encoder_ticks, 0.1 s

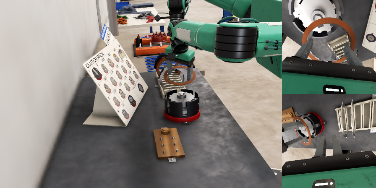R joints 120 52 -112 123 -71 60 -111, 493 -151 1091, 12 36 -92, -4 -93 -37, 16. L joints 99 31 -97 111 -79 69 -51, 505 14 1025, -3 -29 -96, 77 -62 17, 81. Torso joints 643. Camera 699 1196 1450, -2 -92 -39, -100 5 -7
3416,2643,776,3450,1237,2732,785,16,3172,2396,947,3312,1147,2828,1462,81,643

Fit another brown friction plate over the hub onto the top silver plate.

3413,2585,753,3413,1234,2802,779,16,3197,2377,904,3305,1135,2888,1444,84,643
